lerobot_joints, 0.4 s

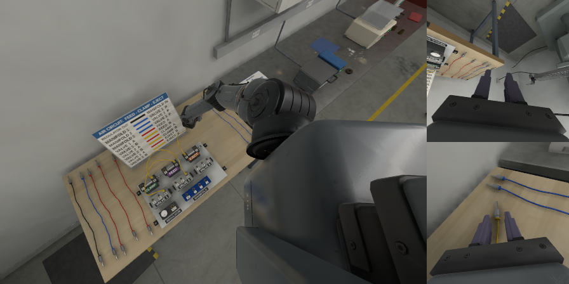R joints 25 45 -72 42 -33 -58 -5, 301 -679 41, -14 -79 -59, -98 17 1, 31. L joints -48 27 -8 130 10 -38 6, 301 277 215, 68 -1 -73, 18 97 16, 31. Torso joints 737. Base. Head -87 67. Camera 163 -58 965, 2 -39 -92, -100 -5 0
{"right_j1.pos": 25.4, "right_j2.pos": 45.2, "right_j3.pos": -72.0, "right_j4.pos": 42.0, "right_j5.pos": -33.5, "right_j6.pos": -57.8, "right_j7.pos": -5.3, "right_grip.pos": 33, "left_j1.pos": -48.3, "left_j2.pos": 27.1, "left_j3.pos": -7.8, "left_j4.pos": 129.8, "left_j5.pos": 10.1, "left_j6.pos": -37.8, "left_j7.pos": 6.5, "left_grip.pos": 33, "t1.pos": 736.5, "forward.pos": 0.0, "left.pos": 0.0, "turn_left.pos": 0.0, "pan.pos": -87.0, "tilt.pos": 67.2}

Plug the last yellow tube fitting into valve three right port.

{"right_j1.pos": 26.5, "right_j2.pos": 37.9, "right_j3.pos": -74.7, "right_j4.pos": 26.2, "right_j5.pos": -25.5, "right_j6.pos": -50.8, "right_j7.pos": -12.1, "right_grip.pos": 33, "left_j1.pos": -48.2, "left_j2.pos": 27.1, "left_j3.pos": -7.9, "left_j4.pos": 129.7, "left_j5.pos": 10.1, "left_j6.pos": -37.7, "left_j7.pos": 6.5, "left_grip.pos": 33, "t1.pos": 736.7, "forward.pos": 0.1, "left.pos": 0.0, "turn_left.pos": 0.0, "pan.pos": -87.0, "tilt.pos": 67.2}
